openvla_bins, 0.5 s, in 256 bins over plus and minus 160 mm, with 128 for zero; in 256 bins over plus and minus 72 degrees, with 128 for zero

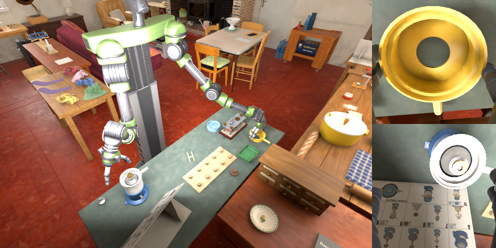R -342 237 971, 3 75 66, 44 -60 66, 126, tips 0 -75 145, 12 74 147, -12 74 146. L 563 78 1516, 3 75 66, 84 -38 39, 117, tips 0 67 146, 12 -67 147, -12 -67 147. Base. Camera 1875, -3 -75 -66

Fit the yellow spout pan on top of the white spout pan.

128 128 128 128 128 128 254 128 128 128 128 128 128 128 128 128 108 111 93 128 136 135 206 128 128 128 128 128 128 128 128 128 128 128 128
